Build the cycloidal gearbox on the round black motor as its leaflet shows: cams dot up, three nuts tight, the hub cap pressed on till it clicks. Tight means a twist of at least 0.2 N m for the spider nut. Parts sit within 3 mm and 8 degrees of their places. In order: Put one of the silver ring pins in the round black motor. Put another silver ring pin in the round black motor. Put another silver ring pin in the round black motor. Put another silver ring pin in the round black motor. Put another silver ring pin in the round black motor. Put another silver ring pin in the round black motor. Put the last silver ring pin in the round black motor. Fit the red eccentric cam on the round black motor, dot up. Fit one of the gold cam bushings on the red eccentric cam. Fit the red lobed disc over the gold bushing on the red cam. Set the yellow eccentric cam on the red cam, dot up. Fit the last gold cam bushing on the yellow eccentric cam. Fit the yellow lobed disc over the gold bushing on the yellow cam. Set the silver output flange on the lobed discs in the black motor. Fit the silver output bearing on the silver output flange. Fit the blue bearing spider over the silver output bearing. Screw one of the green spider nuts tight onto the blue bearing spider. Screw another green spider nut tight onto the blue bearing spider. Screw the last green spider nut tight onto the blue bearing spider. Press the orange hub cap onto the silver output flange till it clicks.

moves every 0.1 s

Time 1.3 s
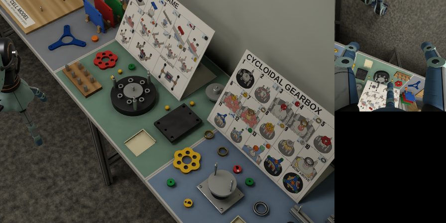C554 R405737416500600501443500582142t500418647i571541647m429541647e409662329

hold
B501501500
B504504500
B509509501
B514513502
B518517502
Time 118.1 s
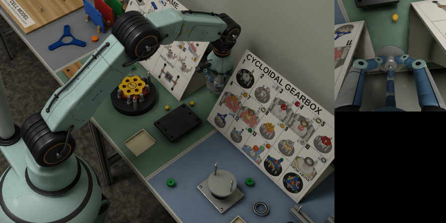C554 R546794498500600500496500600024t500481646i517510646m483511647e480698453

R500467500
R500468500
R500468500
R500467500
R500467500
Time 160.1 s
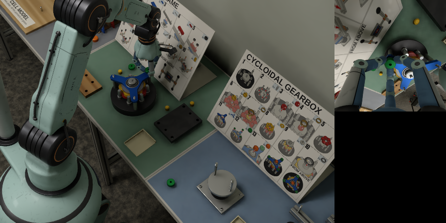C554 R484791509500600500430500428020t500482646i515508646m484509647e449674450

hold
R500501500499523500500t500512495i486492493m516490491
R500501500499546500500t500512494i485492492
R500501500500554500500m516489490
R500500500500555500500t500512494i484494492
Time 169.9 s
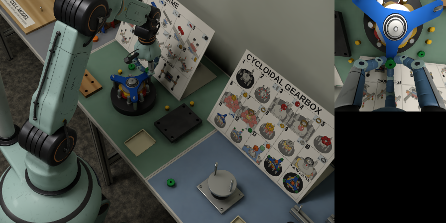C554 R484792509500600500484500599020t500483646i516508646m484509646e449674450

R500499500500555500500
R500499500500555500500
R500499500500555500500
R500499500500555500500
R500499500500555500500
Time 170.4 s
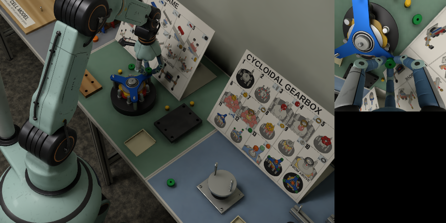C554 R484792509500600500570500572020t500482646i515508646m484509646e449674450

R500499500500555500500
R500499500499556500500
R500499500499555500500
R500499500500555499500
R500499500500555499500
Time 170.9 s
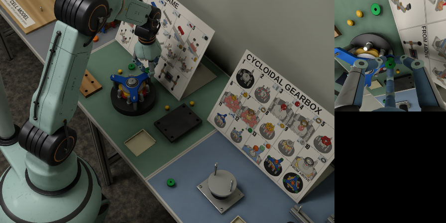C554 R484792509500600500594500467020t500482646i515508646m484509646e449674451

R500499500500555500500
R500499500500555500500
R500499500500555499500
R500499500500556499500
R500499500500556500500
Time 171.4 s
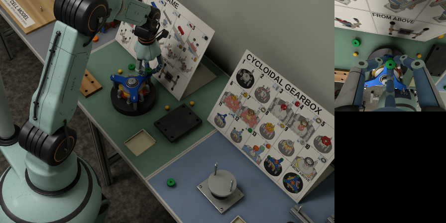C554 R484792509500600500520500402020t500483646i515508646m484509646e449674450

R500499500500551500500
R500499500500532500500
R500499500500512500500
Rt500510496i487493494m511493494
Rt500508497i489495495m508494495
hold
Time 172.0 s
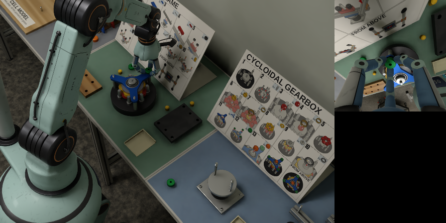C554 R484792509500600500471500404020t500483646i516509646m484509646e449674450

hold
Rm509494495
R500498499
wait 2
Rt500507497i491495496m508495496
Rt500502499i497498499m503498499
Rt500499500i501501500m499501500
Rt500497500i503502500m497502500
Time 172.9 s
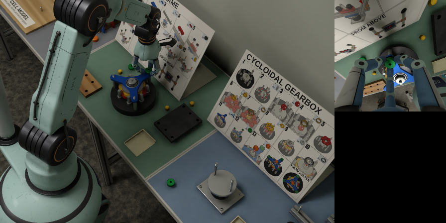C554 R484792509500600500471500404023t500481647i516509647m482509646e449674450

R500499500t500495500i504503500m496502500
Rt500494500i506503500m495503500
Rm497502500
Ri502501500
R500500500500497500500i501501500
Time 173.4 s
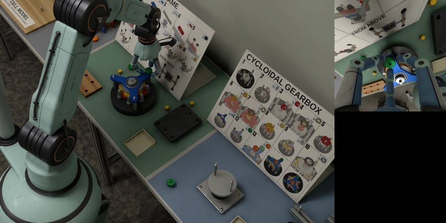C554 R484791509500600500471500404035t500474647i522512647m478512646e449674450

R500500500500478500500
R500500500500457500500
R500500500500447500500
R500500500500444500500
R500500500500444500500
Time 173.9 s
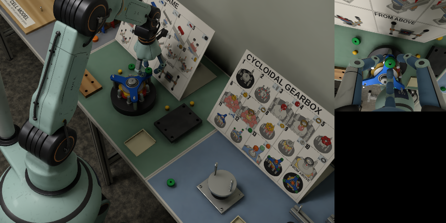C554 R484791509500600500544500410036t500474647i522513647m478512646e449674450

R500500500500445501500
R500500500500445501500
R500500500500445500500
R500500500500444500500
R500500500500444500500
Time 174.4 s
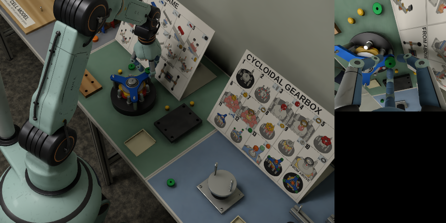C554 R484791509500600500598500481036t500474647i522513647m478512646e449674450

R500500500500445501500
R500500500500445501500
R500500500500444500500
R500500500501444500500
R500500500500445501500
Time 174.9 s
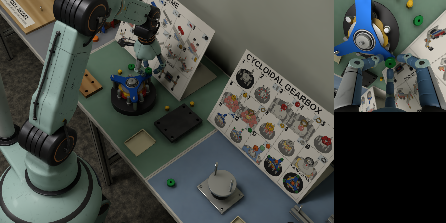C554 R484791509500600500566500575036t500474647i522513647m478512646e449674450

R500500500500445501500
R500500500500444500500
R500500500500445500500
R500500500500445500500
R500500500500446500500
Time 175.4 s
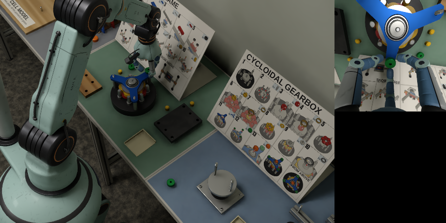C554 R484791509500600500460500591036t500474647i522513647m478512646e449674450

R500500500500445500500
R500500500500444500500
R500500500500444500500
R500500500500445501500
R500500500500445501500
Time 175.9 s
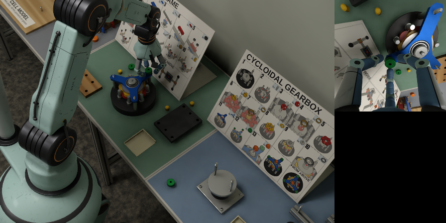C554 R484791509500600500401500513036t500474647i522513647m478512646e449674450

R500500500501444500500
R500500500501445500500
R500500500500448500500
R500500500500468500500
R500500500500489500500
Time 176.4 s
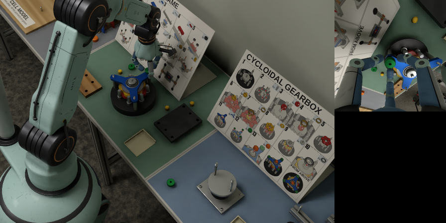C554 R484791509500600500428500430036t500474647i522513647m478512646e449674450

hold
R500500500500500500500
hold
Rt500505500i495497500m504498501
hold
Rt500505500i495497500m504498500
Rt500505500i495497500m505497500
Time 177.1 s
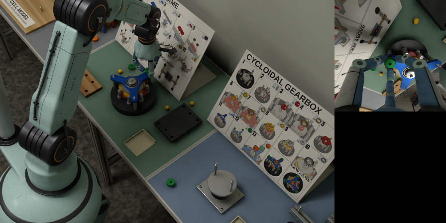C554 R484791509500600500429500429027t500479647i518510647m481511647e449674450

Rt500505500i495497500m505497500
Rt500503500i499499500m505497500
Rt500503499i496497498m504498498
Rt500508496i489494494m510495494
Rt500510495i486492493m512493493
hold
R500500500500504500500
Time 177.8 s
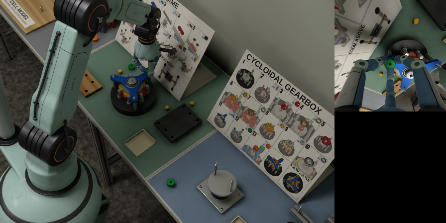C554 R484791509500600500429500429020t500482647i516509647m484509647e449674450

R500500500500523500500
R500500500500543500500
R500500500500554500500t500510495i486493493m512492493
R500500500500555500500t500511495i485492492m514491492
R500500500500555500500t500512494i483491491m515490491
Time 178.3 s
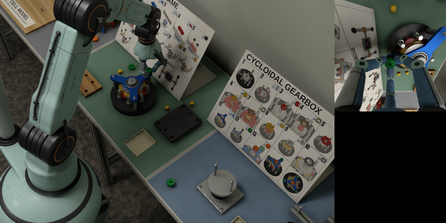C554 R484792509500600500400500496020t500483646i516509647m485509646e449674450

R500500500499555500500t500513494i482490490m516490491
R500500500499555500500
R501500500500555499500i483491490
R501500500500556499500
R500500500500556500500
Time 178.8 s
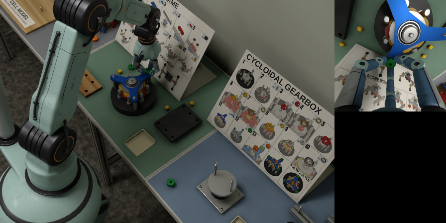C554 R484792509500600500446500584020t500483646i516509647m485509646e449674450

R501500500500555500500
R501500500500556500500
R501500500500555500500
R501500500500555500500
R501500500500555500500
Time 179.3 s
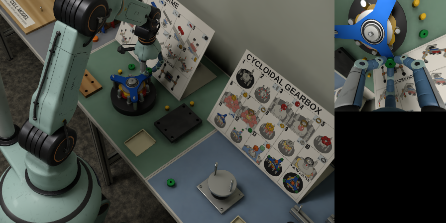C554 R484792509500600500544500590020t500483646i516509647m485509646e449674450

R500499500500555500500
R500499500499555500500m514489491
R501500500499555500500
R501500500500556499500
R500499499500556499500
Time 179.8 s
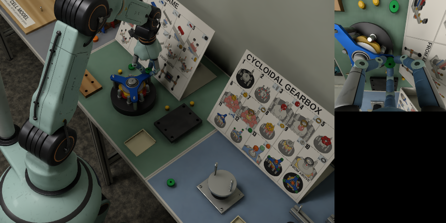C554 R484792509500600500600500508019t500482646i515508646m485508646e449674451

R500499499500555500500
R500500500500556500500
R500500500500556500500
R500499500500554500500
R500499500500555499500
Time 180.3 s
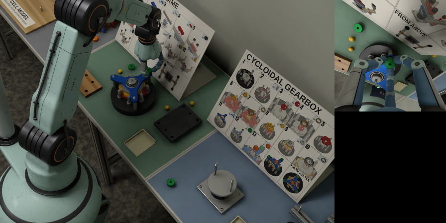C554 R485792509500600500558500419020t500482646i515509646m485509646e449674450

R500500500499556499500
R500500500500556500500
R500499500500551500500
R500499500500533500500
R500500500500512500500
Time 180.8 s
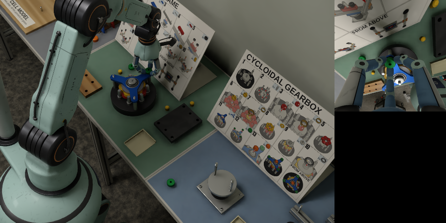C554 R485792509500600500473500404020t500483646i515509646m484509646e449674450

Rt500511495i485493493m513491493
Rt500509496i488495494m511492494
Rt500507497i491496496m508494496
Rt500502499i497498499m503498499
Rt500499500i501500500m499500500
Rt500497500i503501500m498501500
Rt500495500i504502500m496502500
Rt500493500i506503500m494504500
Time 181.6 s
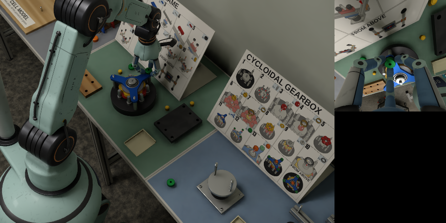C554 R485792509500600500471500404026t500479647i518510647m482510647e449674450

Rt500495500m496503500
Rt500498500i503502500
R500500500500497500500
R500500500500478500500
R500500500500458500500
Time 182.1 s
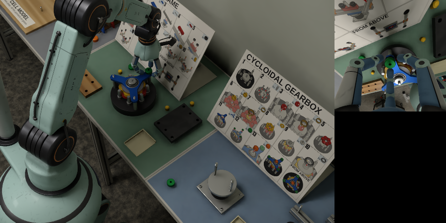C554 R485792509500600500484500401036t500474647i523513647m478513647e449674450

R500500500500448500500
R500500500500447500500
R500500500500445500500
R500500500500445500500
R500500500500447501500
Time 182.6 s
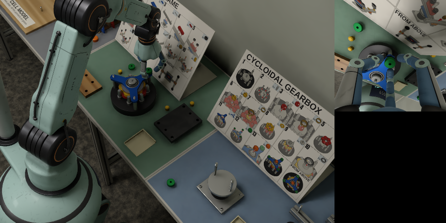C554 R485792509500600500574500433036t500474647i523513647m478513647e449674450

R500500500500446501500
R500500500500446500500
R500500500501446500500
R500500500500446501500
R500500500500447500500
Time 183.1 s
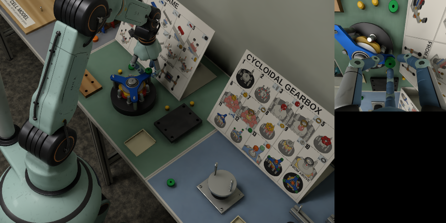C554 R484792509500600500596500526036t500474647i523513647m478513647e449674450

R500500500500445500500
R500499500500446500500
R500500500500447501500
R500500500500446501500
R500500500500446500500
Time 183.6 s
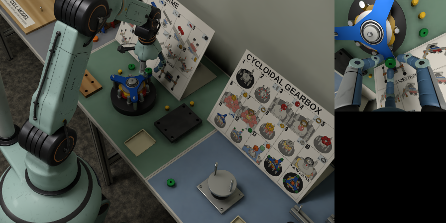C554 R484792509500600500528500596036t500474647i523513647m478513647e449674450

R500500500500447500500
R500500500500446500500
R500500500500449500500
R500500500500469500500
hold
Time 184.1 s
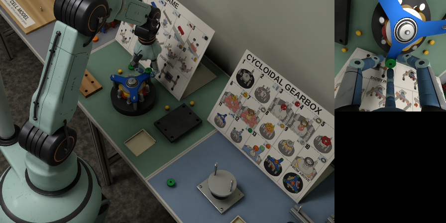C554 R484792509500600500445500583036t500474647i523513647m478513647e449674450

hold
R500500500500500500500
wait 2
Rt500505500i495497500m505497500
hold
Rt500505500i495497500m505497500
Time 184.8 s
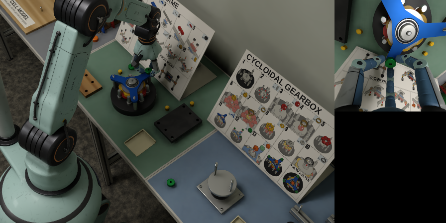C554 R484792509500600500444500583027t500479647i519511647m482511647e449674450

Rt500505500i495497500m505497500
Rt500505500i495497500m505497500
Rt500503500i499499500m505497500
Rt500510495i486492492m514492492
Rt500520489i474485482m526485482
R500500500500504500500t500522487i472484480m527484479
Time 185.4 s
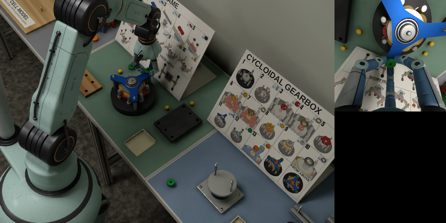C554 R484792509500600500444500583019t500483646i516509646m485509647e449674450

R500500500500522500500t500519489i475486483m525486482
R499500500500542500500i475487484
R499499500500551500500t500520489i473487482m525484481
R499499500500553500500t500522487i469486479m528482478
R499499500500553500500t500525485i467485476m530480475
